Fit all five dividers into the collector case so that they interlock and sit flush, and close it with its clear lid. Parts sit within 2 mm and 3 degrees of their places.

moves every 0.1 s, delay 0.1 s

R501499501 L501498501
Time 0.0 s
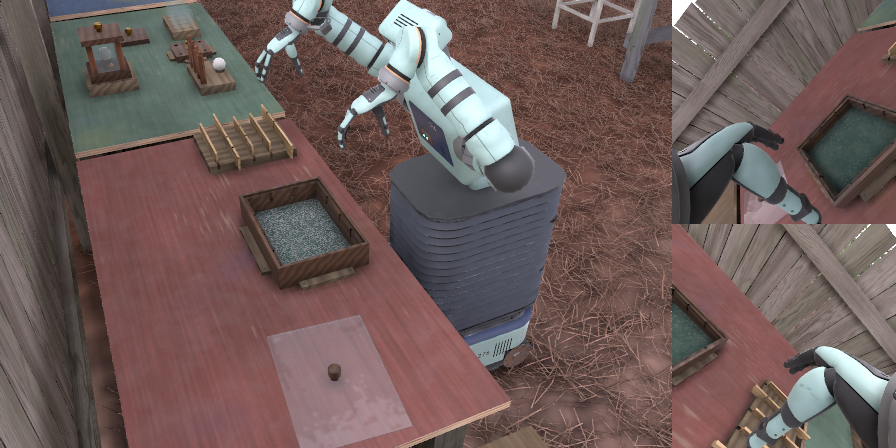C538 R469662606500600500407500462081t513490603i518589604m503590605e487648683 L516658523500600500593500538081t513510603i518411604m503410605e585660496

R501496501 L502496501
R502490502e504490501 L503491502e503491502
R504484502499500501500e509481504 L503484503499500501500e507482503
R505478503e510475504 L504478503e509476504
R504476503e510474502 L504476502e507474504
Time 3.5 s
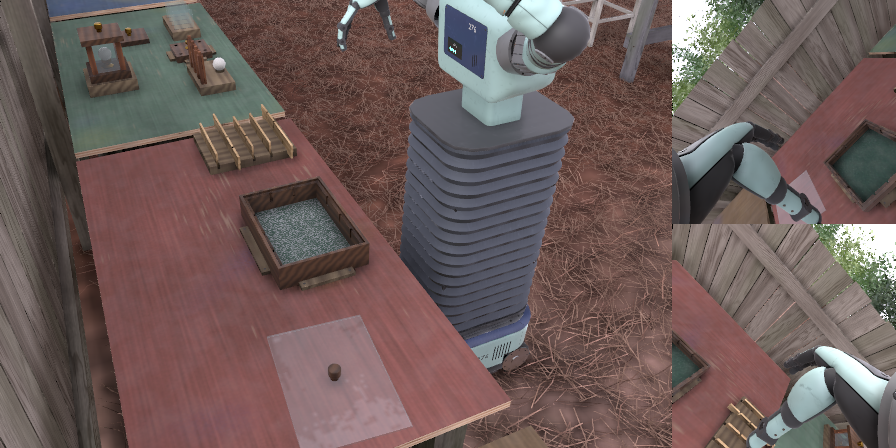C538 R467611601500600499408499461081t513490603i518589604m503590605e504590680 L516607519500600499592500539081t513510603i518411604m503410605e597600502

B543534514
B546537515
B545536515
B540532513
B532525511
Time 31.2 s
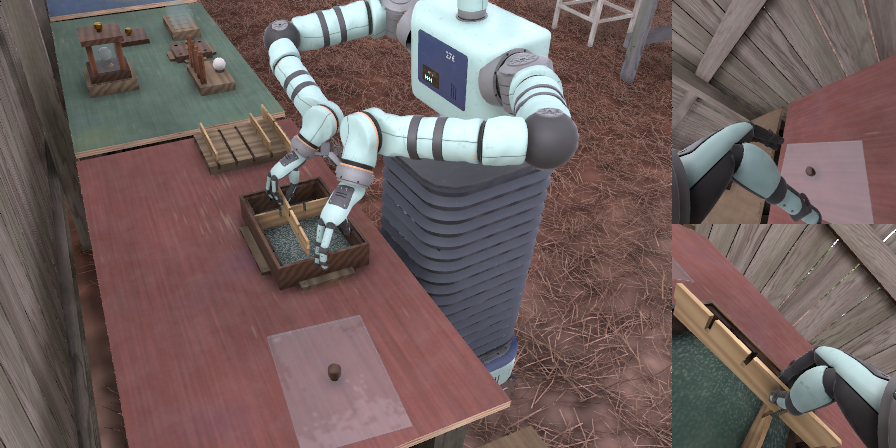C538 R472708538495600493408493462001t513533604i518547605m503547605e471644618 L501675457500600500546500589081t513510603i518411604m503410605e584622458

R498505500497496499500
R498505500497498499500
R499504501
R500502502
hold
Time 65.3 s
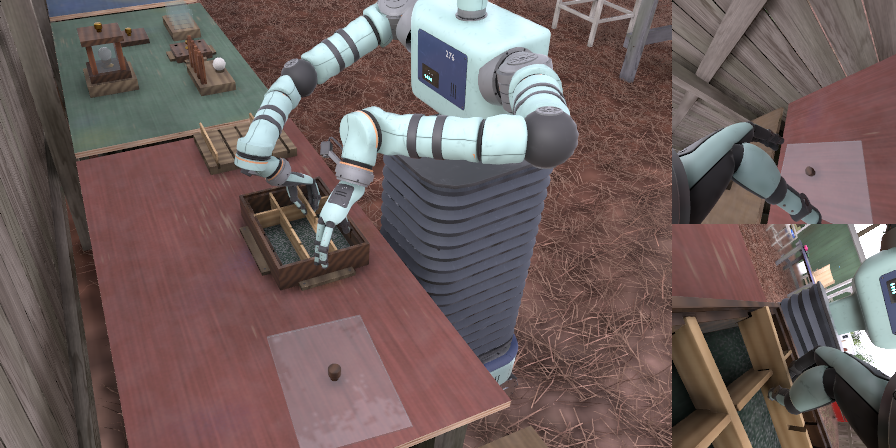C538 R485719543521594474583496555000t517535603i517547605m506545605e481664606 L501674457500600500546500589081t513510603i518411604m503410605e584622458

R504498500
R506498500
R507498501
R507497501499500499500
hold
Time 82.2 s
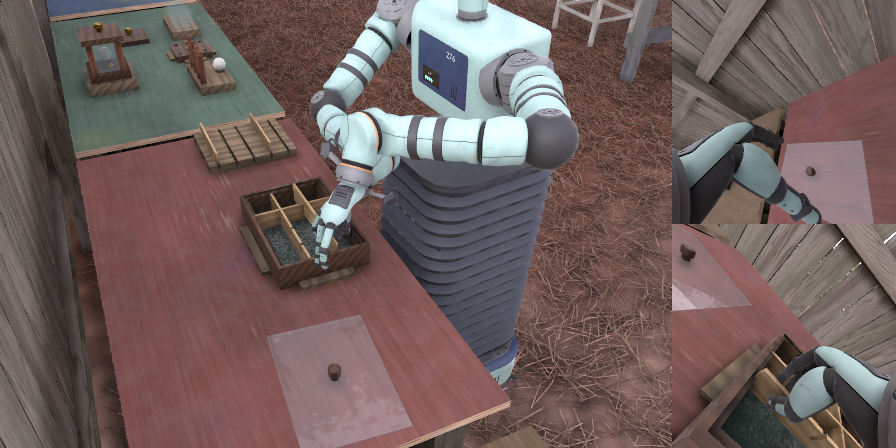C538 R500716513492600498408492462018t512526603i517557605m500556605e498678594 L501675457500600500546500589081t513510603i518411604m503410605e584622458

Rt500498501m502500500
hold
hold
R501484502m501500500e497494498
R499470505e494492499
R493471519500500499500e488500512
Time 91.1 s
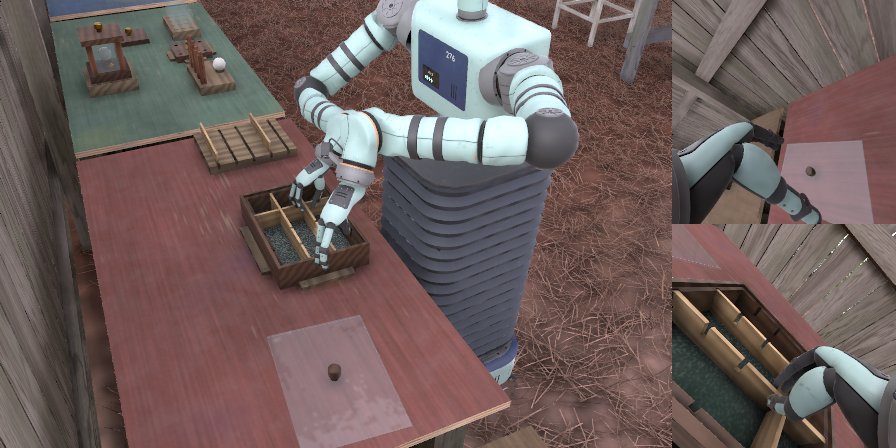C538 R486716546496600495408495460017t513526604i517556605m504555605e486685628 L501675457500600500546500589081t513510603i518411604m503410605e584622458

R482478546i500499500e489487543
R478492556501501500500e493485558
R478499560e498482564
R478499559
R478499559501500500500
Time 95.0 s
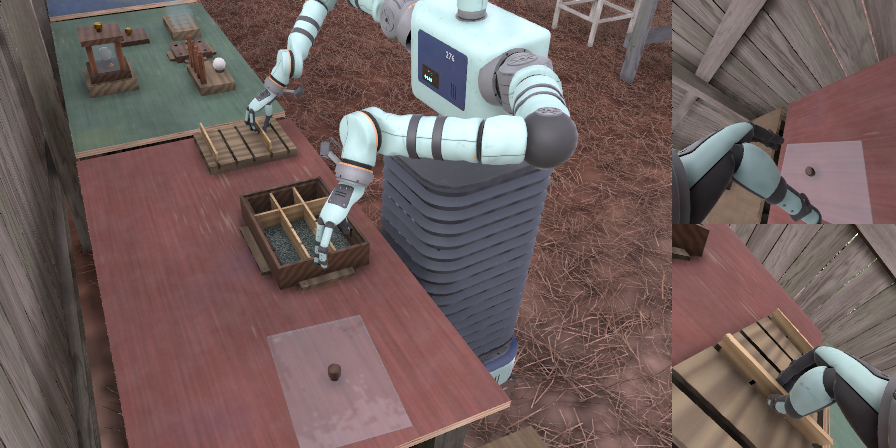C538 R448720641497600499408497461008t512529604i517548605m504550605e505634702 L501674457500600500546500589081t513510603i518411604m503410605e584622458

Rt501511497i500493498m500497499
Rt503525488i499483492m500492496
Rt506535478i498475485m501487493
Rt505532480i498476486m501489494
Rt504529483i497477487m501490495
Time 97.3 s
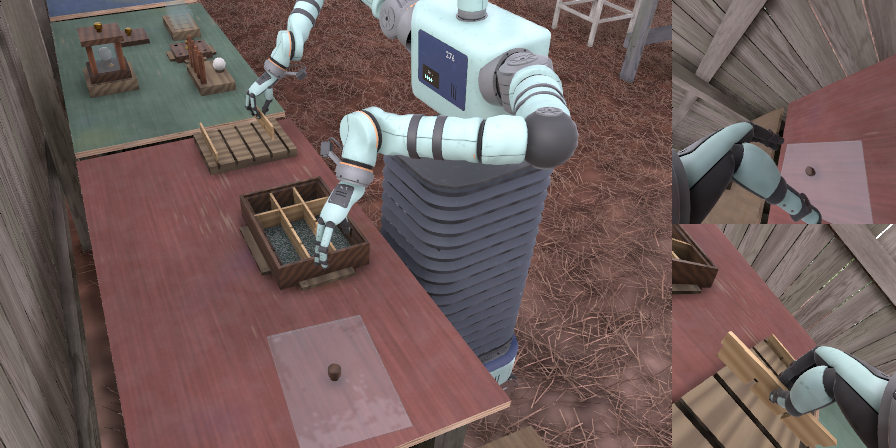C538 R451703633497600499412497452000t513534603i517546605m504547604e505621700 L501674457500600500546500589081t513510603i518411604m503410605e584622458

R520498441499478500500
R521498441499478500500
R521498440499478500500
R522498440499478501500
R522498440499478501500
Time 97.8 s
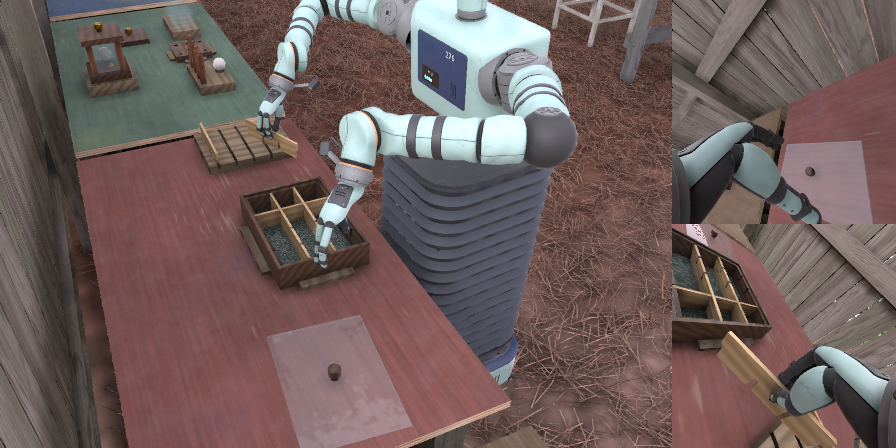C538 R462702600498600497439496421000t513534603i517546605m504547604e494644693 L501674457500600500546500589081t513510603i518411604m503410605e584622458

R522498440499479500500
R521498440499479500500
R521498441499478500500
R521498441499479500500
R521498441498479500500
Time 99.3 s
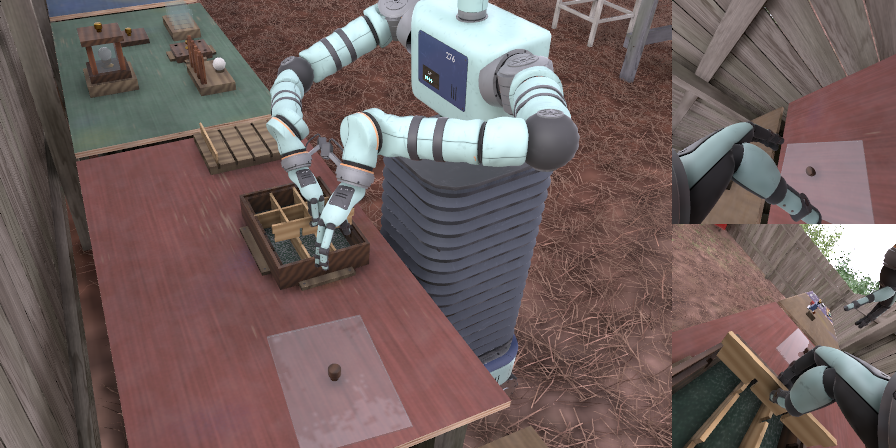C538 R490705515503600494539494408000t513534603i517546605m504547604e478664611 L501675457500600500546500589081t513510603i518411604m503410605e584622458

R499503502
R499503501
R500502501
R501501501
hold
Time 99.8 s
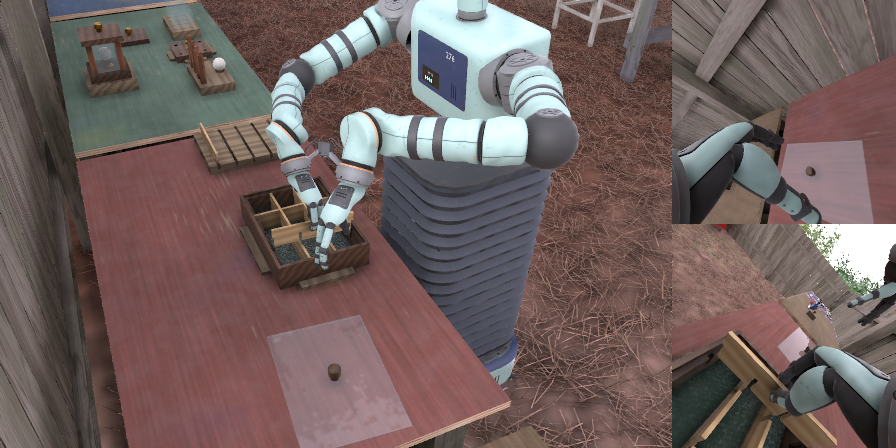C538 R490708515503600494539493408000t513534603i517546605m504547604e479666611 L501675457500600500546500589081t513510603i518411604m503410605e584622458

R500499502
hold
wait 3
R500498502
hold
hold
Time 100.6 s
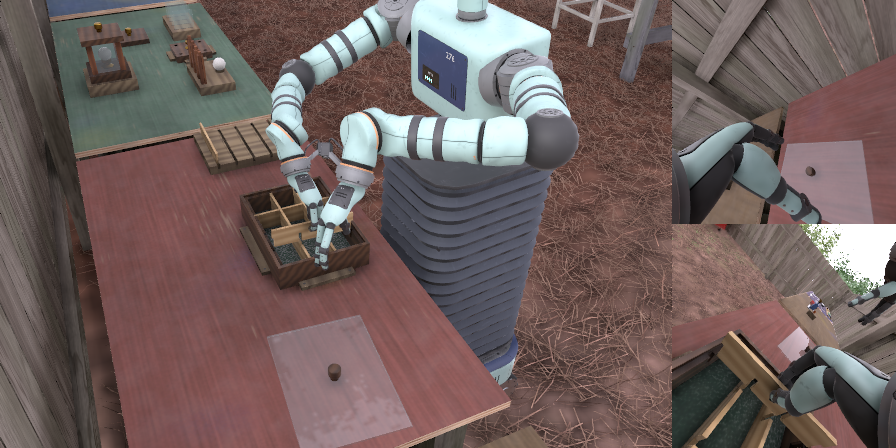C538 R490708515503600494539493408000t513534603i517546605m504547604e479666611 L501675457500600500546500589081t513510603i518411604m503410605e584622458

R501498502
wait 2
R503501501501499498500
R505503500501498497500
R504504500
R501503501
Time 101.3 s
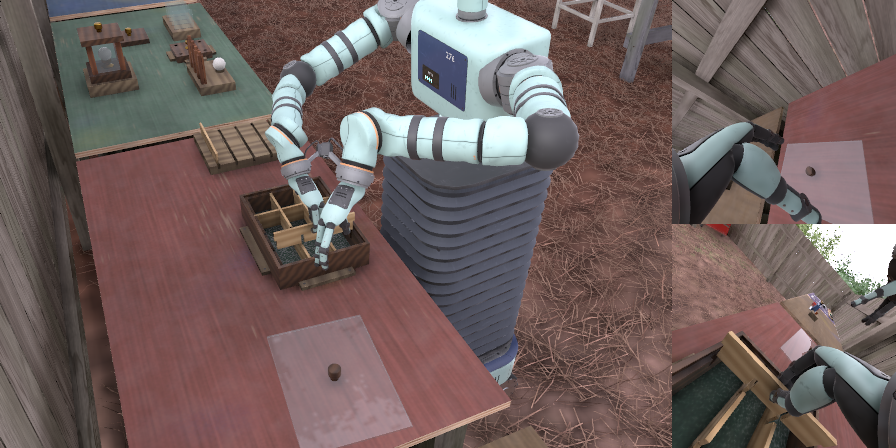C538 R491709515506600495540493409000t513534603i517546605m504547604e480667611 L501675457500600500546500589081t513510603i518411604m503410605e584622458

R500502502
R500500501
R498500500
R497500500
hold
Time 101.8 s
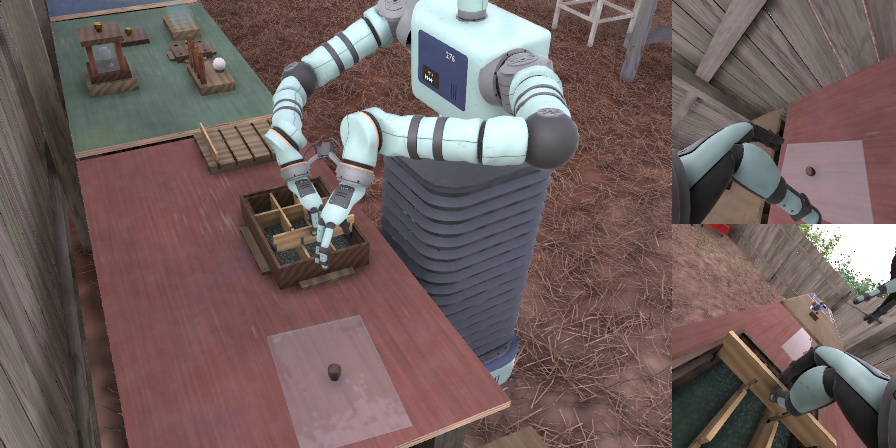C538 R490711515506600495540493409000t514534603i517546605m504547604e480668610 L501675457500600500546500589081t513510603i518411604m503410605e584622458

R500500501
R501502502
R502504502
R502506502
R501507502
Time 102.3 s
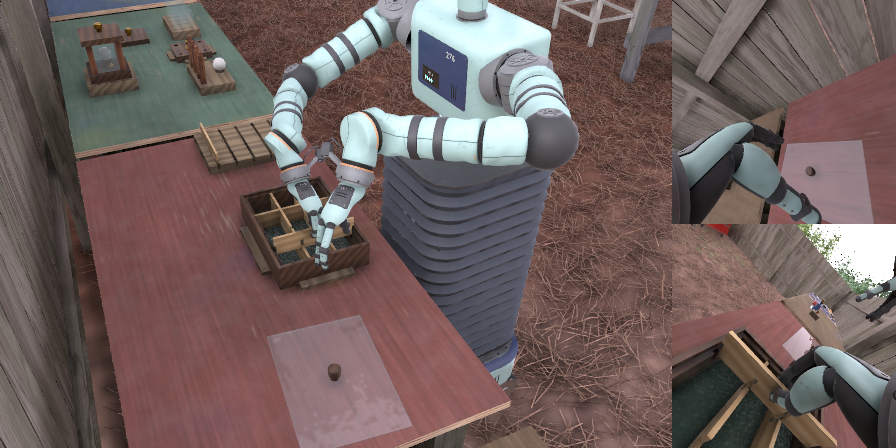C538 R490712515506600495540493409000t514534603i517546605m504547604e481669610 L501675457500600500546500589081t513510603i518411604m503410605e584622458

R501505501
R501503501
hold
hold
hold
R501500501500499500500
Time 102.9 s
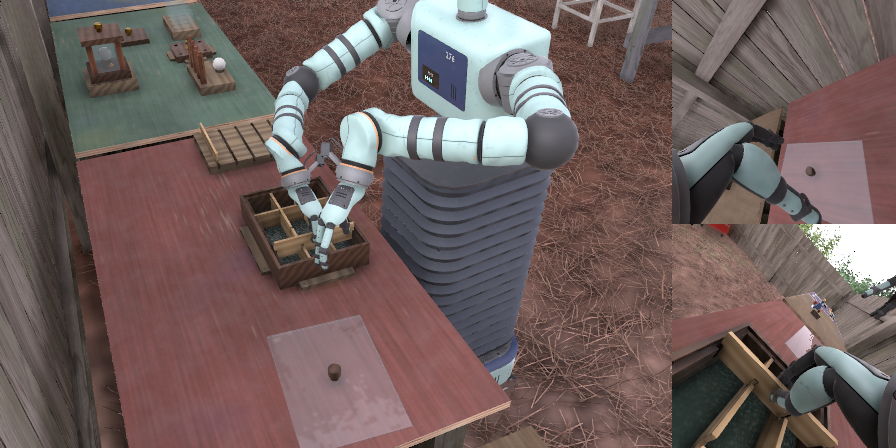C538 R490715515506600495540493409000t513534603i517546605m504547604e482670610 L501675457500600500546500589081t513510603i518411604m503410605e584622458

R500502501
R500502501
R501501502500500499500
R500500503
R499500504
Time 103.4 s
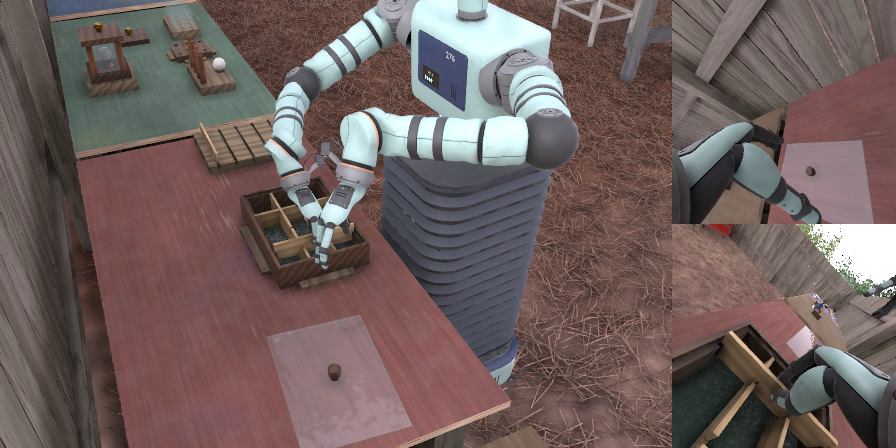C538 R490716515506600495541493409000t513534603i517546605m504547604e482671610 L501674457500600500546500589081t513510603i518411604m503410605e584622458

R499500505
R499501505
hold
R500500502
R501499500
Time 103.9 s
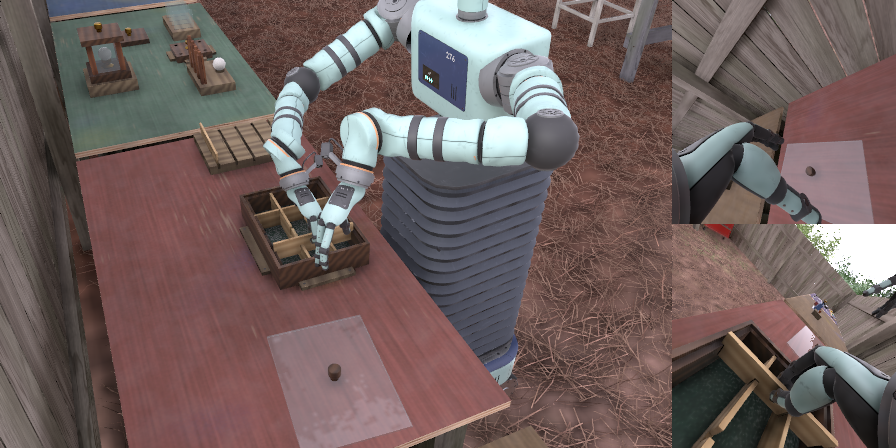C538 R490717516507600495541493409000t514534603i517547605m504547604e482671611 L501675457500600500546500589081t513510603i518411604m503410605e584622458

R502499499
R502499499
R502499499
R501499500
R501499501
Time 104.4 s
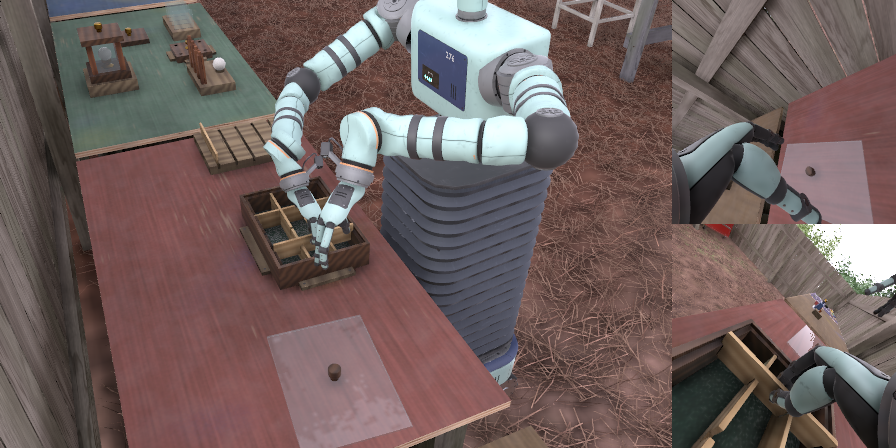C538 R490717515507600495541493409000t514533603i517546605m504546604e482671610 L501674457500600500546500589081t513510603i518411604m503410605e584622458

hold
hold
hold
R501500501t501512496i500496499m500500501
R501502501t502520492i499487494m500495498
R501503500t504533480i499477487m500490494
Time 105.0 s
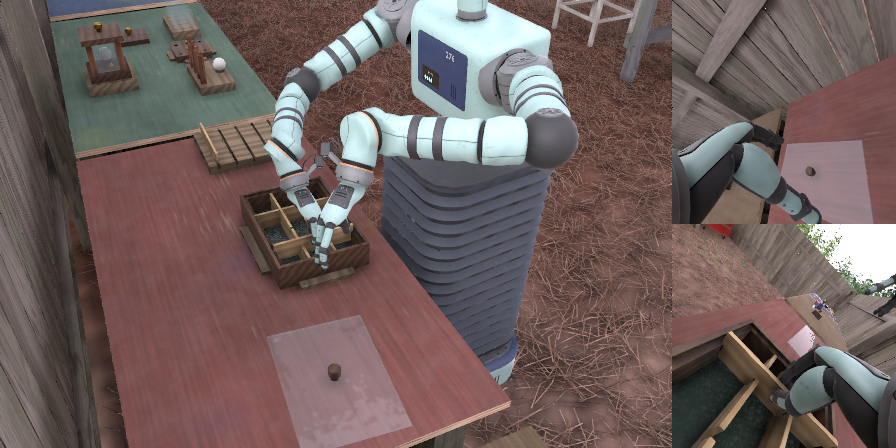C538 R490717515507600495541493409001t513533603i517547605m504547605e482671610 L501675457500600500546500589081t513510603i518411604m503410605e584622458

R501504500499500499500t506537475i499473483m501487492
R501504500i500474484m501487493
R501505500
R501505500
R501505501
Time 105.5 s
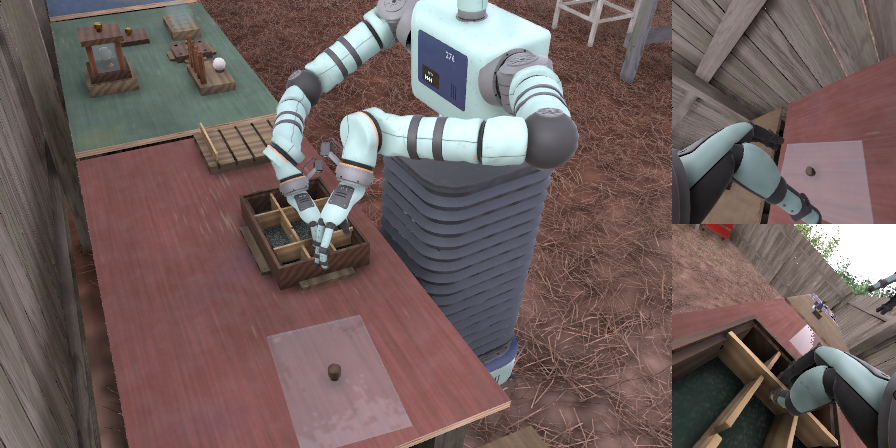C538 R490720515507600494541492409000t513534603i517546605m504546604e483673610 L501675457500600500546500589081t513510603i518411604m503410605e584622458

R501505501
R501504500
R501502500
hold
hold
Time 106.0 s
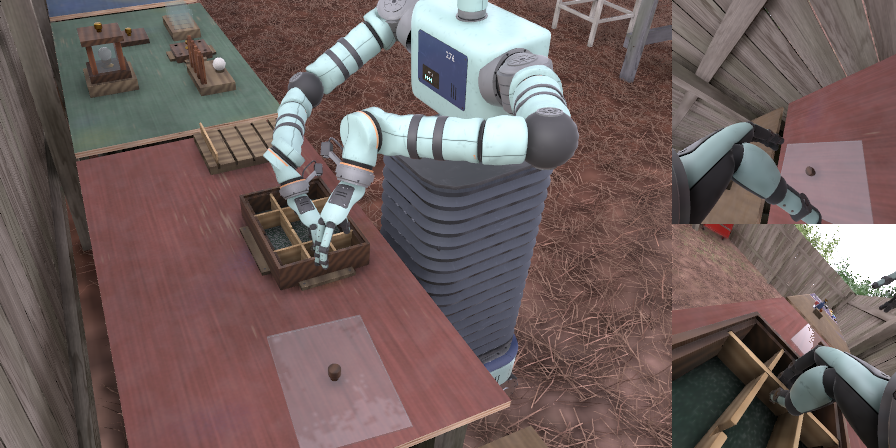C538 R490722515507600494541492409000t513534603i517546605m505546604e484674610 L501674457500600500546500589081t513510603i518411604m503410605e584622458

Rt505532480i499477487m500489494
Rt502515494i499490496m500495498
R501500501t500499500i500501500m499500500
R501499501m499501500
Rt500499500i501502500m500502500
R501496501t500499500i500502500m500503500
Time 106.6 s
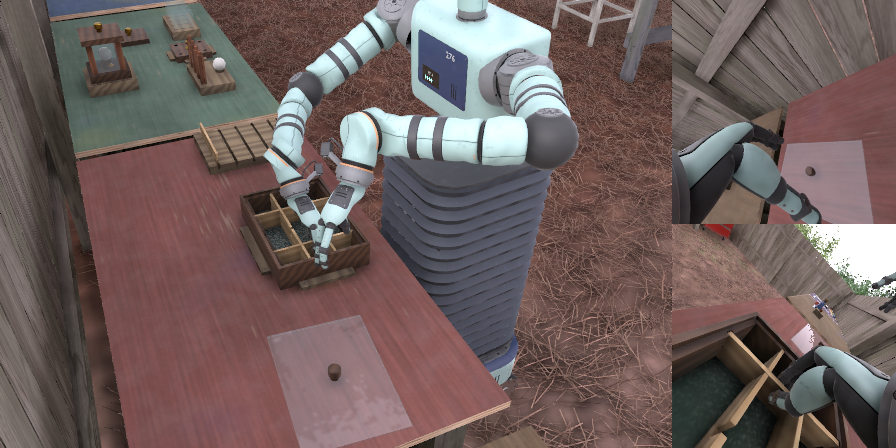C538 R490722515507600494541492409003t513531604i517547605m505547605e484674610 L501675457500600500546500589081t513510603i518411604m503410605e584622458

R501484501t500496499i500505500m500505500
R499471504t500492499i500507500m499507500
R490465516500506501500t500492500i500506500m499506501
R480466531500512501500t500495501
R472479544500517500500i500502500
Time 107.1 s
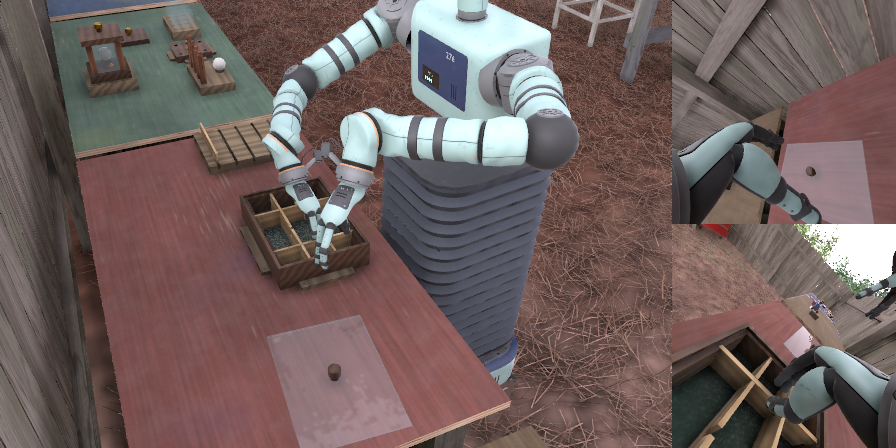C538 R488712517506600494538492408017t513524603i517554605m504554605e480669614 L501675457500600500546500589081t513510603i518411604m503410605e584622458

R467493551501520500500
R465498553501521500500
R464499554501522500500
R465499553501522500500
R465499553501521500500
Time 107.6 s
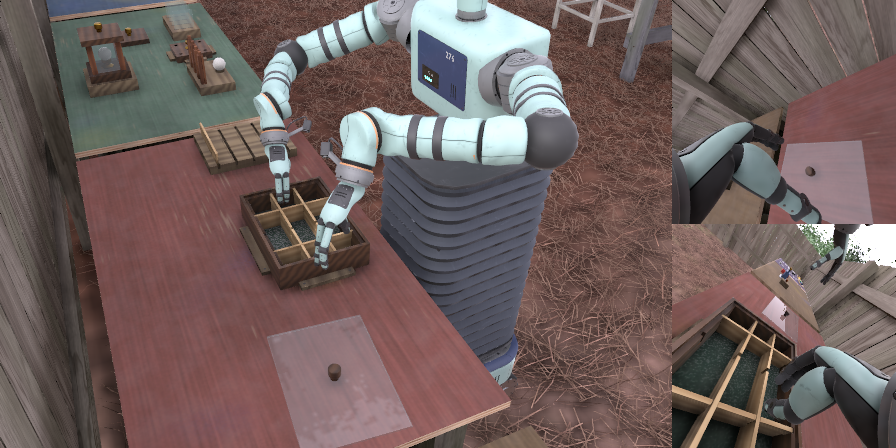C538 R470707544503600493501493400021t513522604i517556605m504556605e474665643 L501674457500600500546500589081t513510603i518411604m503410605e584622458

R465499553501521500500
R464499553501522501500
R464499552501522501500
R464500552502521500500
R465499552502521500500
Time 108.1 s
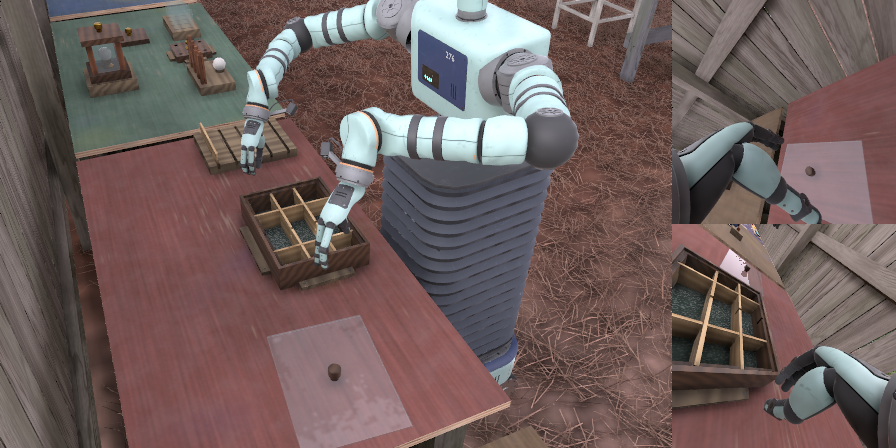C538 R450707573500600493461494408021t513522604i517556605m504556605e479659668 L501674457500600500546500589081t513510603i518411604m503410605e584622458

R465499552501522501500
R465499553501522501500
R465499553501522500500
R465499552501522500500
R465499551502521500500
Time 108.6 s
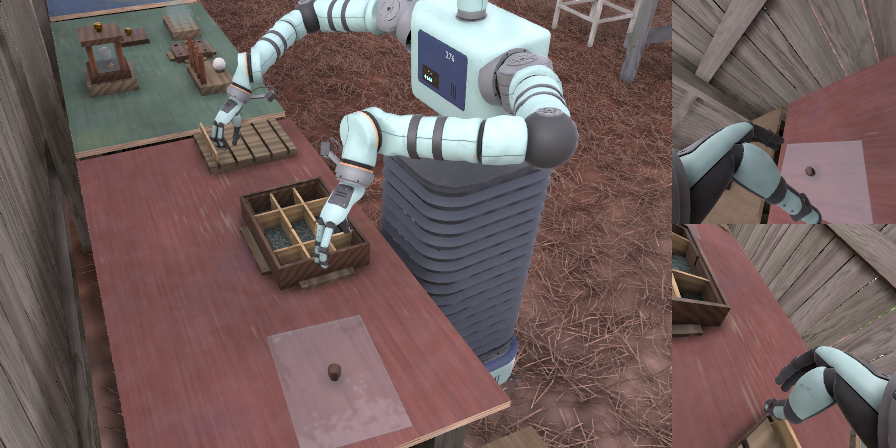C538 R431707602498600496427495432021t513522604i517556605m504556605e486651683 L501674457500600500546500589081t513510603i518411604m503410605e584622458

R467500547502520500500
R472502541501518500500
R482506528501512501500
R491509514501506501500
R497507505
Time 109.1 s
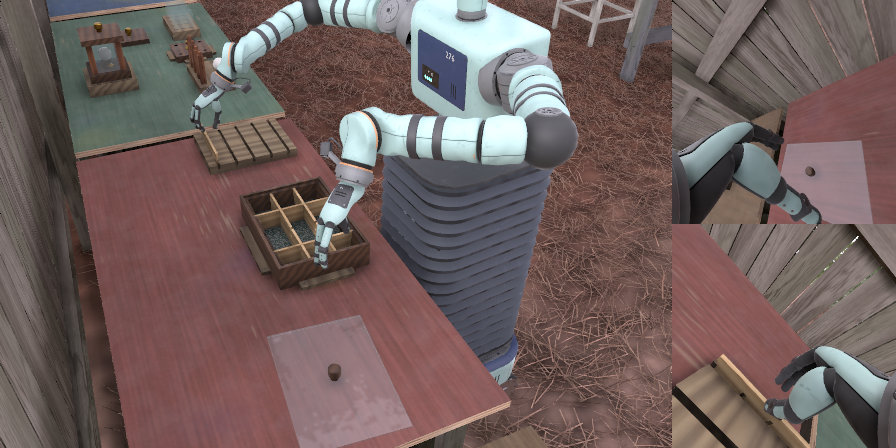C538 R415709626497600498409497460021t513522604i517556605m504556605e489649687 L501674457500600500546500589081t513510603i518411604m503410605e584622458

R500504501
R502503499
R502502499
R501501500
R501501500
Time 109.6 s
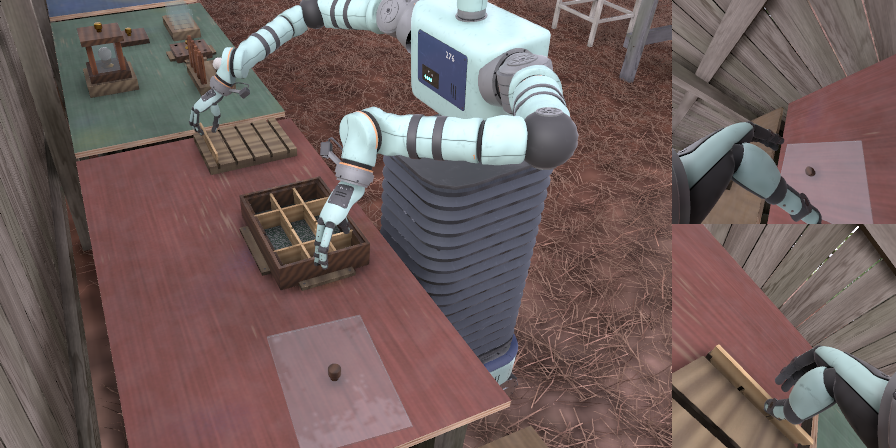C538 R414712627497600499408497461021t513522604i517556605m504556605e488650687 L501674457500600500546500589081t513510603i518411604m503410605e584622458

hold
hold
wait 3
R502498499
hold
hold
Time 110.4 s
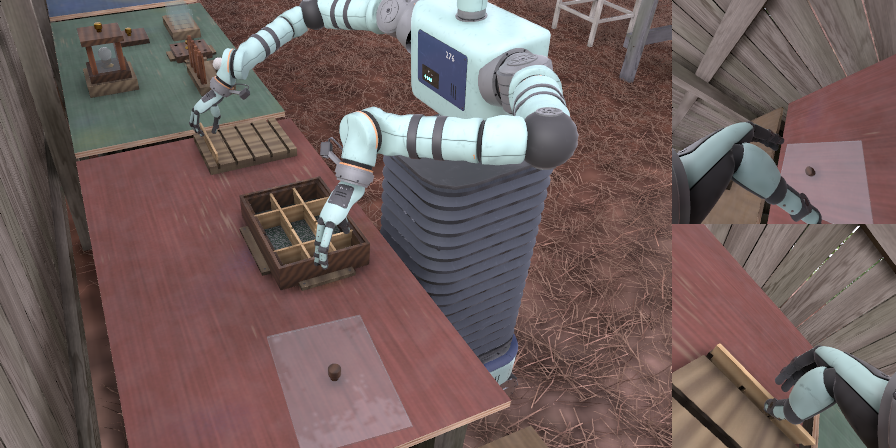C538 R414713627497600499408497461021t513522604i517556605m504556605e488651687 L501674457500600500546500589081t513510603i518411604m503410605e584622458

hold
R502504500t500506500i500496500m500495500
R502510500
R501512500i500496500m500495500
R500511500t499505500i500496500m500494500
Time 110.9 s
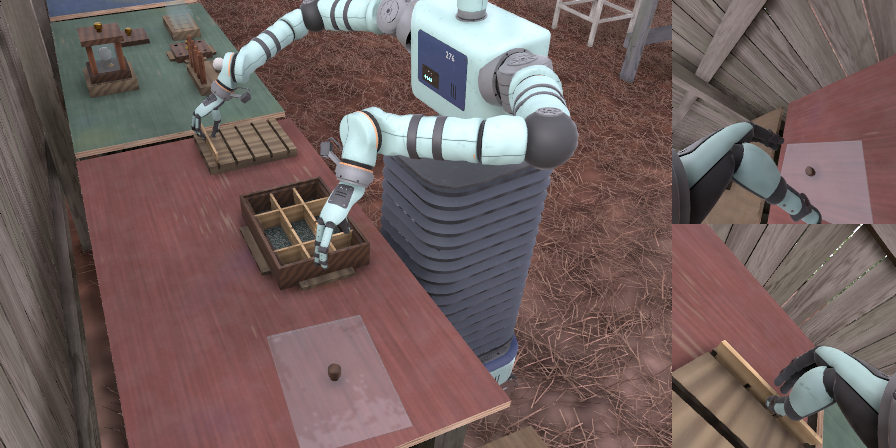C538 R414716627497600499408497461013t513527605i517553605m504552605e489652686 L501674457500600500546500589081t513510603i518411604m503410605e584622458

R501509500i500496500
R501505500t500504500i500496500
R501501500t501505499i500497499m500498499
Rt502516493i500490496m500494497
Rt503526487i499484493m500490495
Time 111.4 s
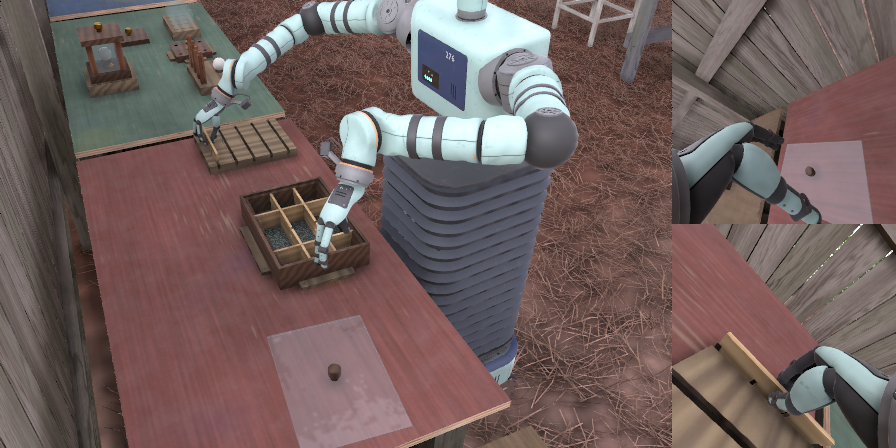C538 R414720627497600499408497461003t513532604i517548605m504547606e488655685 L501674457500600500546500589081t513510603i518411604m503410605e584622458

R501499500t503523488i499486493
Rm501490495
Rt503521490
Ri501487494
hold
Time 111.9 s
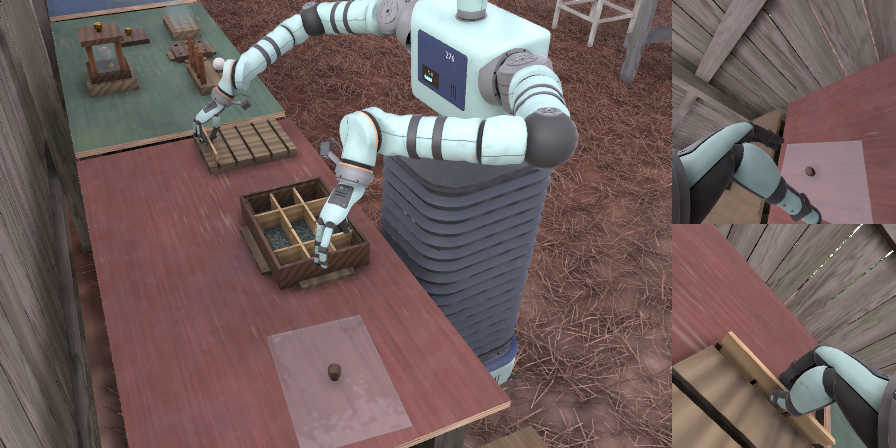C538 R414720627497600499408497461000t512534603i516546604m504547605e488655685 L501674457500600500546500589081t513510603i518411604m503410605e584622458

Rt504521490
hold
Ri498487494
hold
Rt502521490
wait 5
R501483501
R503467499500499500500
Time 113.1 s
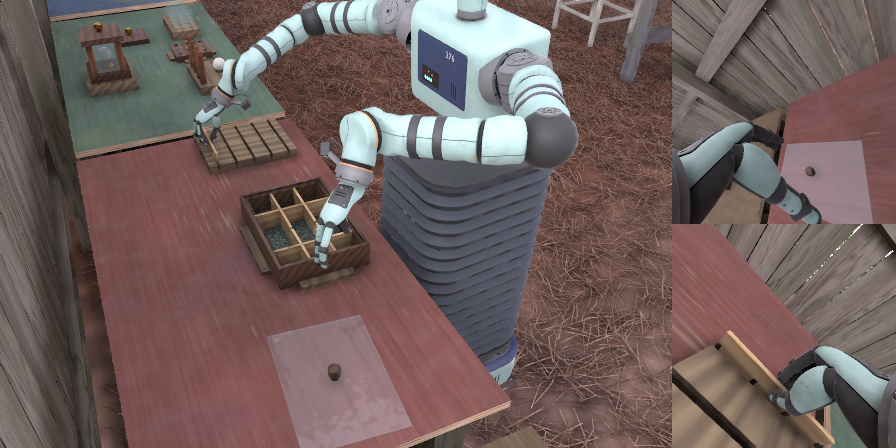C538 R414719627497600499408497461000t514533604i519546604m505547605e488655685 L501674457500600500546500589081t513510603i518411604m503410605e584622458

R510457488500494500500
R519457475500489500500
R529473462499483500500
R536490453499478500500
R539497449500476500500
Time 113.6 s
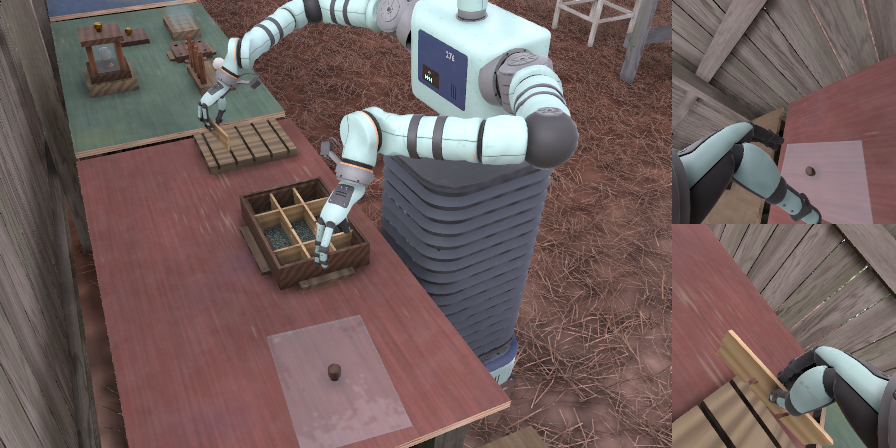C538 R423702614496600498417496444000t514533604i519546604m505546605e488646687 L501674457500600500546500589081t513510603i518411604m503410605e584622458

R540499448500475500500
R539498448499475500500
R539498448499475500500
R540499448499475500500
R540499448499476500500
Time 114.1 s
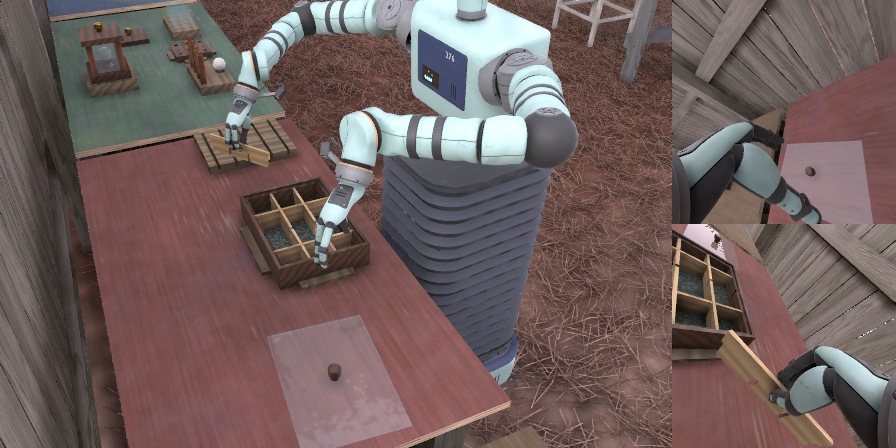C538 R443702586497600496452495413000t514533604i519546604m505546605e482653678 L501674457500600500546500589081t513510603i518411604m503410605e584622458

R539498448499476499500
R539498448499476499500
R539498449499476500500
R538498450499476500500
R538498449499476500500
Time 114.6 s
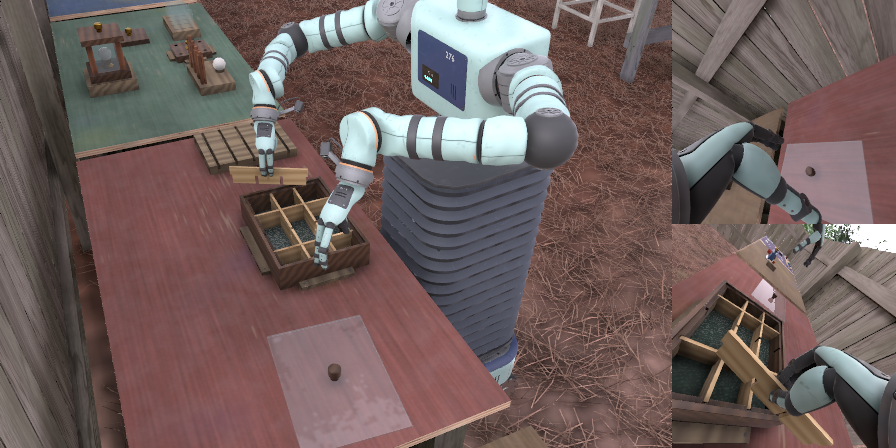C538 R464702557500600495496495400000t514533604i519546604m505546605e475660657 L501675457500600500546500589081t513510603i518411604m503410605e584622458

R538499450499476500500
R536500454498478500500
R531502460498481500500
R521505473499487499500
R511508487500494500500
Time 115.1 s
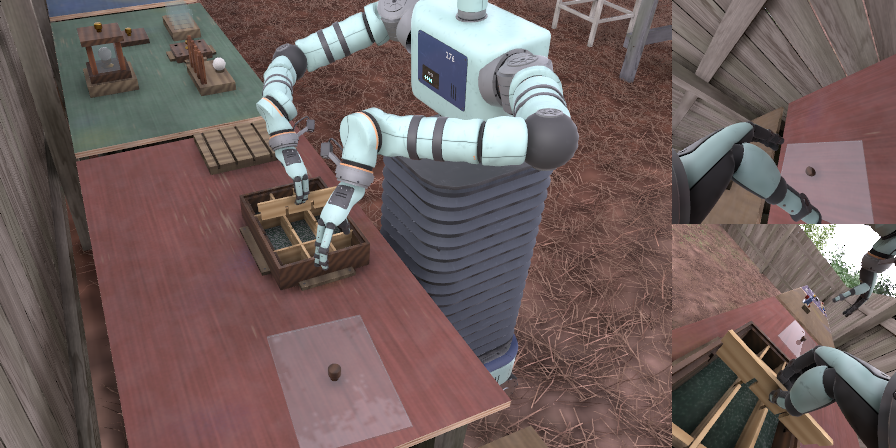C538 R483703531502600494536493407000t514533604i519546604m505546605e474664629 L501675457500600500546500589081t513510603i518411604m503410605e584622458

R504507497499498500500
R501504501
R500503502
R500503502
R501502501
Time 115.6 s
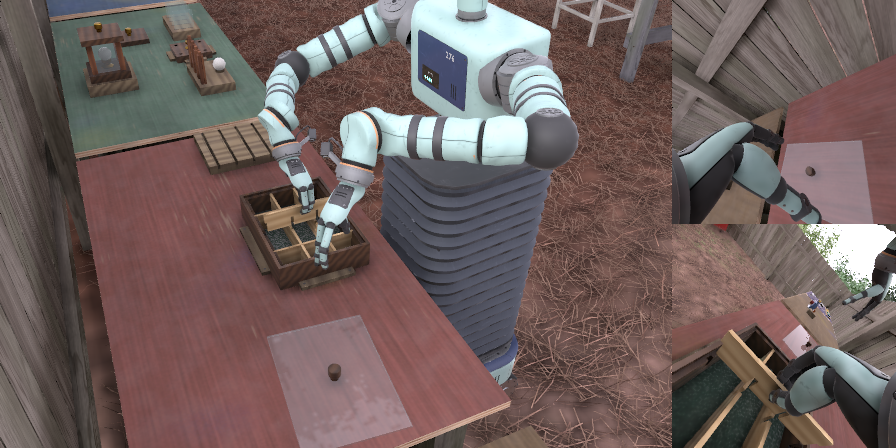C538 R484707529503600493539493408000t514533604i519546604m505546605e475666625 L501674457500600500546500589081t513510603i518411604m503410605e584622458

R501501501
hold
hold
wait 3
R500498502
hold
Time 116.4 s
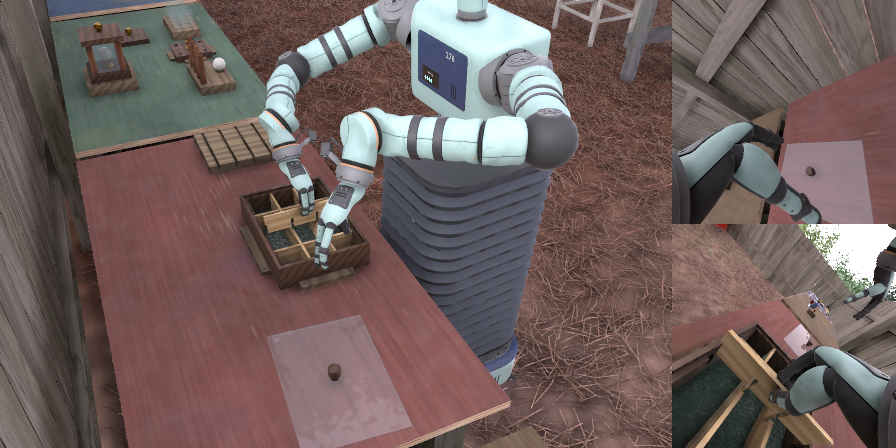C538 R484708529503600493539493408000t514533604i519546604m505546605e476667625 L501675457500600500546500589081t513510603i518411604m503410605e584622458

R500499502
hold
hold
R502500501501499501500
R504502500502498502500
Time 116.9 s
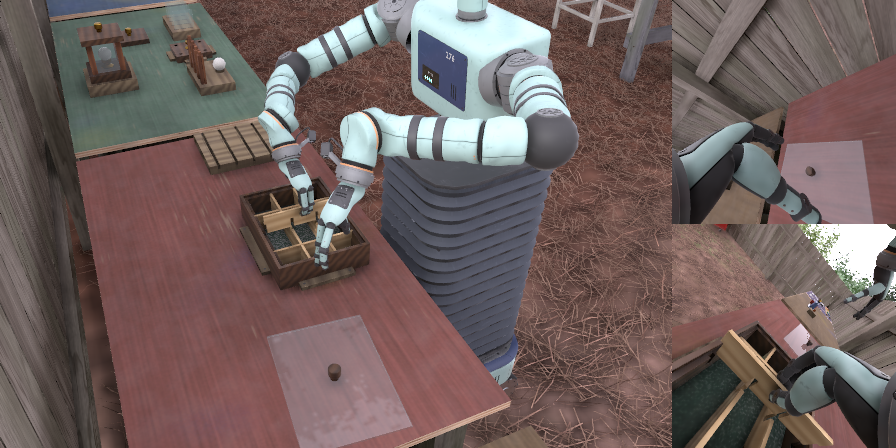C538 R484708529503600493539493408000t514533604i519546604m505546605e476667625 L501675457500600500546500589081t513510603i518411604m503410605e584622458

R503504500
R501504501
R500502501
hold
R499500500
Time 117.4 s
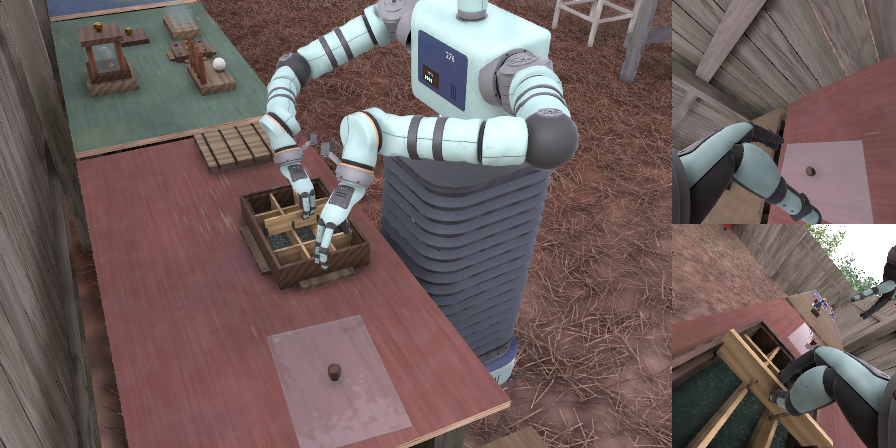C538 R485710529501600495540495409000t514533604i519546604m505546605e476667624 L501675457500600500546500589081t513510603i518411604m503410605e584622458

R498500499
R498499500
R499500501
R501502502500500501500
R502504502
